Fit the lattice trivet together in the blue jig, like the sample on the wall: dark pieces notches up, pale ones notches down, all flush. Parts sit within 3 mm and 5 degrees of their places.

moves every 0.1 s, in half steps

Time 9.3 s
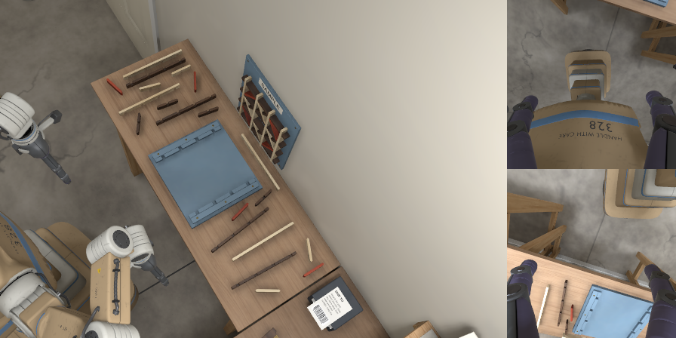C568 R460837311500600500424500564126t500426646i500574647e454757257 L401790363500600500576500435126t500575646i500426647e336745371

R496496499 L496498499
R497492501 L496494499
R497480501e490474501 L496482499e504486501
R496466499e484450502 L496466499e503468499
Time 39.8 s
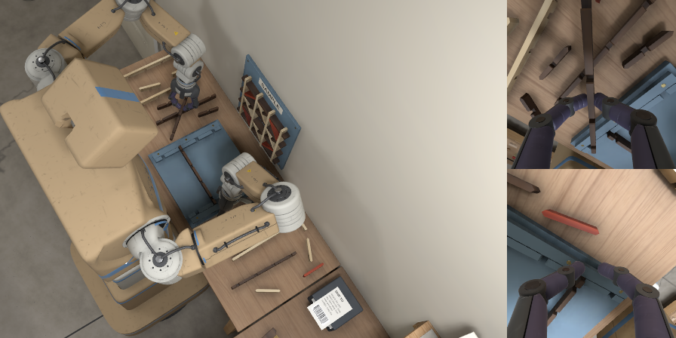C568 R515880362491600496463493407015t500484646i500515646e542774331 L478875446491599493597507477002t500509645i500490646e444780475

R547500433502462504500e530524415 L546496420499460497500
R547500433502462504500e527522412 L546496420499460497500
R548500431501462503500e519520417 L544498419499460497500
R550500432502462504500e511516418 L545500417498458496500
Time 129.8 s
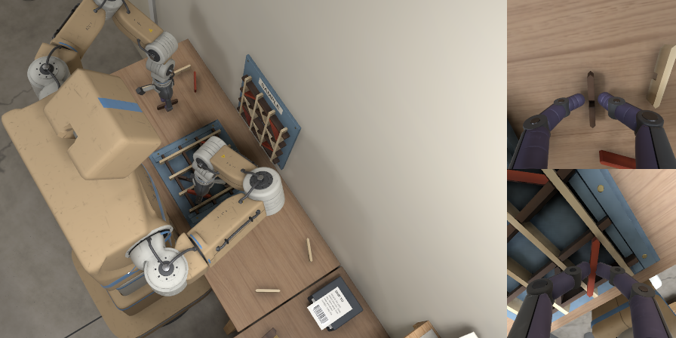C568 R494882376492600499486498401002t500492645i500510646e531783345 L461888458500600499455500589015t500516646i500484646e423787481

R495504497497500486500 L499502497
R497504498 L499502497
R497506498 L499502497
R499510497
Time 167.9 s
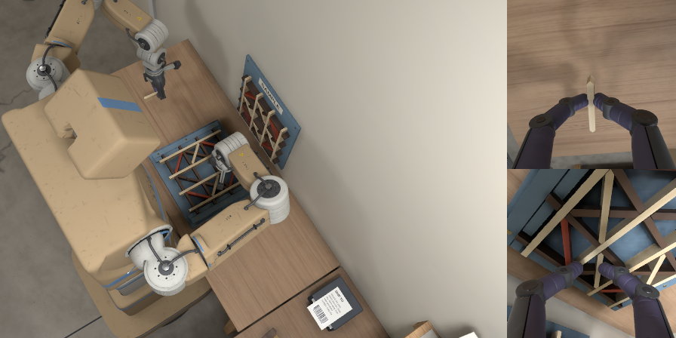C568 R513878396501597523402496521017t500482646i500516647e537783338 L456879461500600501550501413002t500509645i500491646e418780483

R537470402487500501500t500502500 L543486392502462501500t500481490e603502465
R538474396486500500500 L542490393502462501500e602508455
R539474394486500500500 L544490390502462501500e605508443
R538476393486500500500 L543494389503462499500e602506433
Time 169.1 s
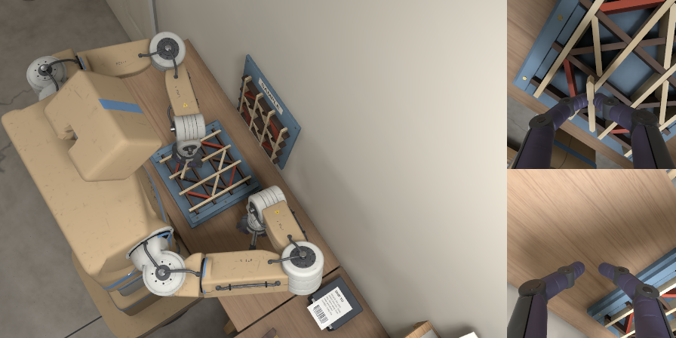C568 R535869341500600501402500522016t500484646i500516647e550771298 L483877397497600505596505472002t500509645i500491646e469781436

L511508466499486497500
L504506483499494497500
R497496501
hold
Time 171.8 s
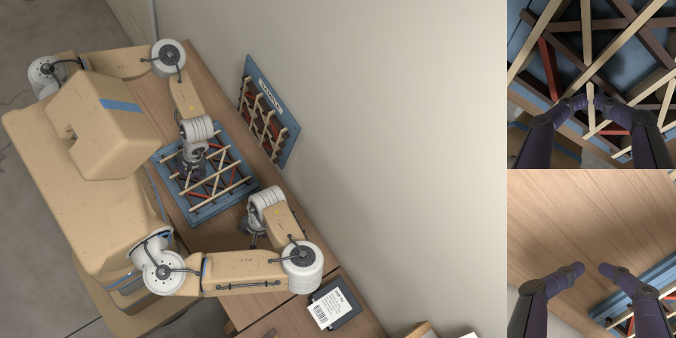C568 R535869341500600500402500522016t500484646i500516647e550771298 L485885392493600494597505478002t500509645i500491646e468788438

L496500502
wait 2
Lt500488495i500519491
Lt500498499i500503499
L497498501t500502500i500498500
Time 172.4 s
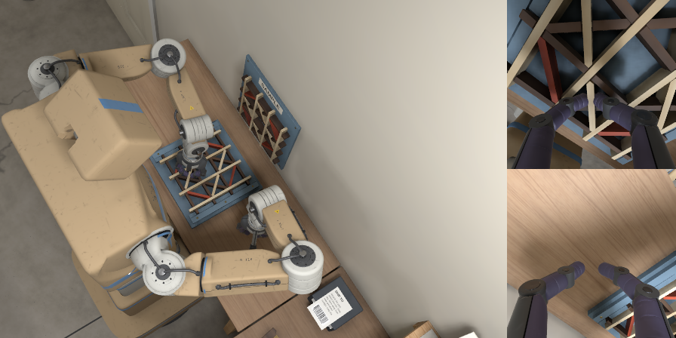C568 R535869341500600500402500522016t500484646i500516647e550771298 L485885392493600494597505478003t500510645i500490646e468789438

Lt500503500i500496500
Lt500503500
hold
Lt500502500i500498500
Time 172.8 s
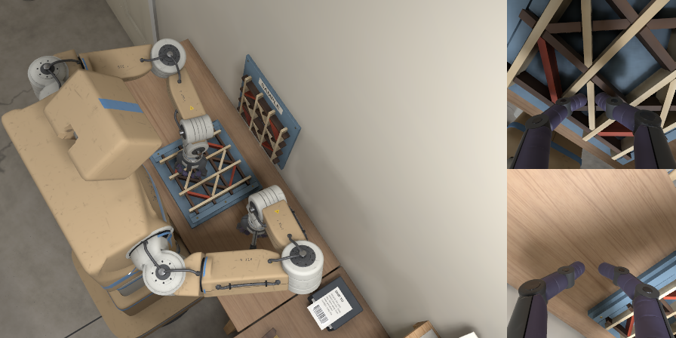C568 R535869341500600500402500522016t500484646i500516647e550771298 L485885392493600494597505478010t500513645i500487646e468789438

hold
L497492501
L496476502
L492458512
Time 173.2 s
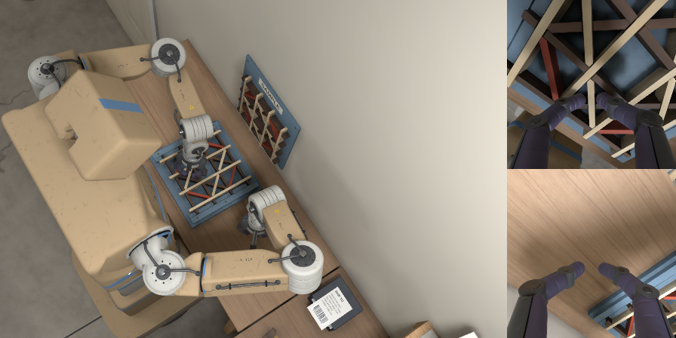C568 R535869341500600500402500522016t500484646i500516647e550771298 L485883393493600494597505478012t500514645i500485646e468787438

L484444531501500498500t500501500
L476440554t500502500
L468444577502500497500i500499500
L462452593504500498500
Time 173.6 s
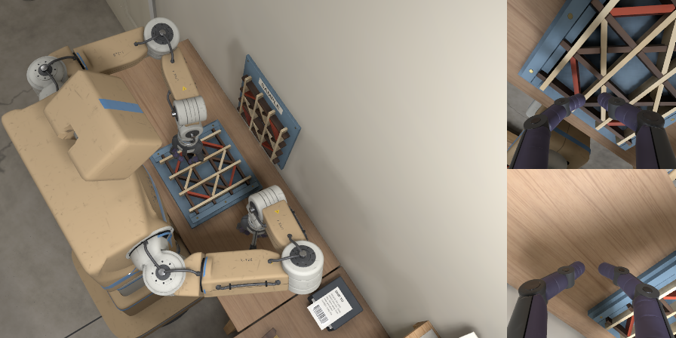C568 R535869341500600500402500522016t500484646i500516647e550771298 L481872403495600495598503478014t500516645i500485646e463779449

L458460599504500498500
L457466601503500499500
L457470604503500499500
L456474605504500498500e417472567
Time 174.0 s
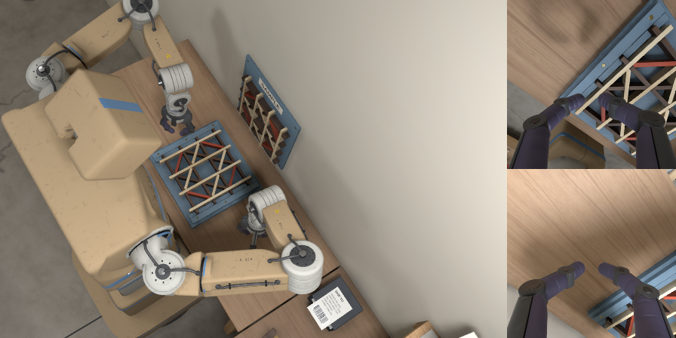C568 R535869341500600500402500522016t500484646i500516647e550771298 L473865424497600497598502479015t500516645i500484646e449772466

L456480605504500498500e415476559
L458490595504500498500
L468506577
L477522552503500499500
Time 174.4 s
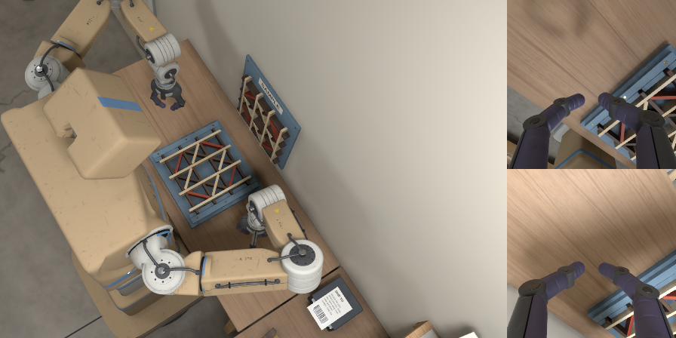C568 R534869341500600500402500522016t500484646i500516647e550771298 L465863443499600499598500479015t500516645i500484646e431770477

L488528528
L494524508503500499500
L497514501
hold
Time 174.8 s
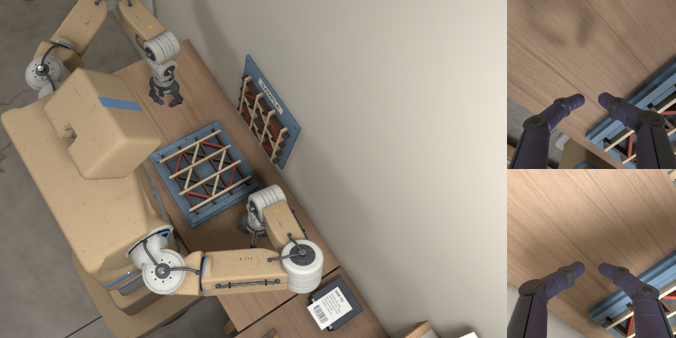C568 R535869341500600500402500522016t500484646i500516647e550771298 L464869447499600500598501479015t500516645i500484646e429773479

hold
hold
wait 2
L501496496
hold
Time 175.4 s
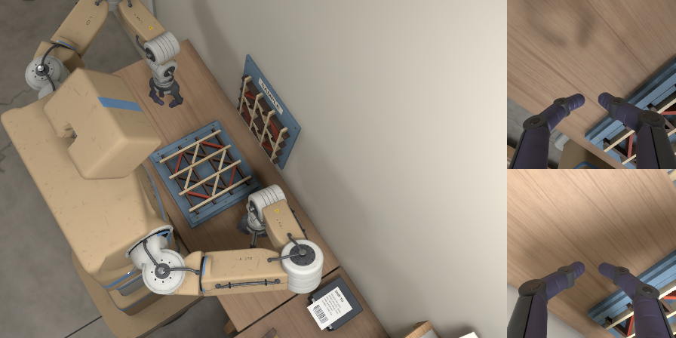C568 R535869341500600500402500522016t500484646i500516647e550771298 L464868447500600500598500479015t500516645i500484646e430773478

hold
hold
hold
hold
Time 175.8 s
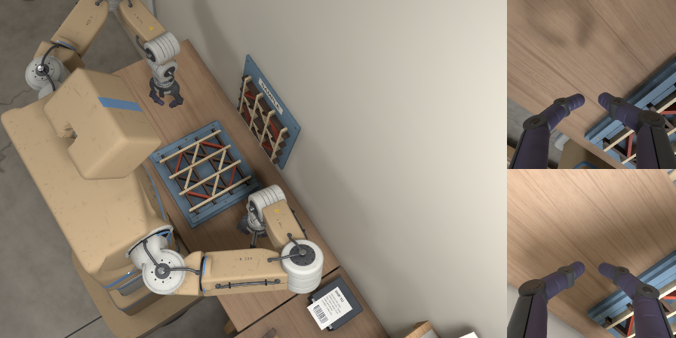C568 R535869341500600500402500522016t500484646i500516647e550771298 L464868447500600500598500479015t500516645i500484646e430773478

hold
hold
hold
hold
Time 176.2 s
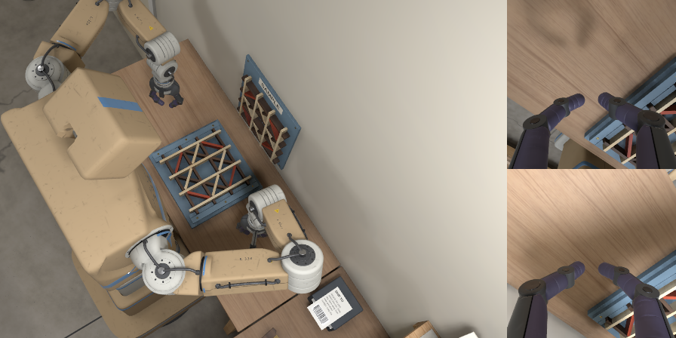C568 R535869341500600500402500522016t500484646i500516647e550771298 L464868447500600500598500479015t500516645i500484646e430773478

done
